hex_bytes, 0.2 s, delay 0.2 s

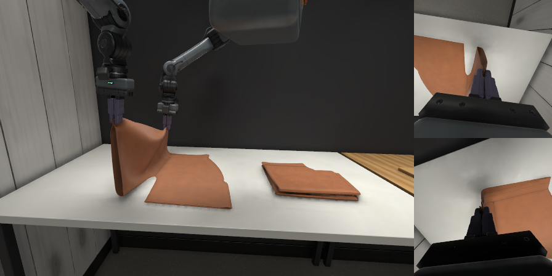R -204 226 1056, -9 100 1, 99 9 -12, 7. L -277 113 631, -8 100 1, -99 -8 12, 6. Base. Camera 380, 1 26 97, 100 -2 0

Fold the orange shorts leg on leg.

82676C8077FB800818EA97DB8C480C8087FA818EEF7427D4818
